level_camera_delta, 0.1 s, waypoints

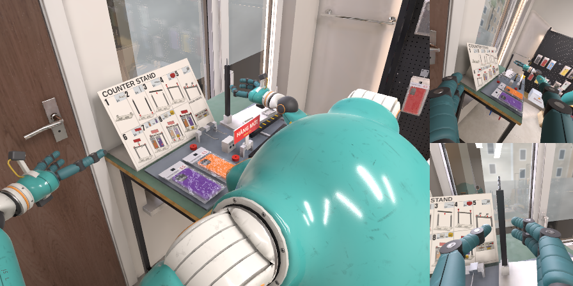R 73 503 1141, -65 -1 76, 76 1 65, 34, tips 0 -26 145, 12 25 147, -12 25 146. L -333 436 609, 38 7 92, 88 -32 -34, 126, tips 0 75 145, 12 -74 147, -12 -74 147. Base. Camera 713, -2 55 83, 100 3 0

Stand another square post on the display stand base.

R510499499474500527488t500510497i500492498m500493498 L500500500 B500500500
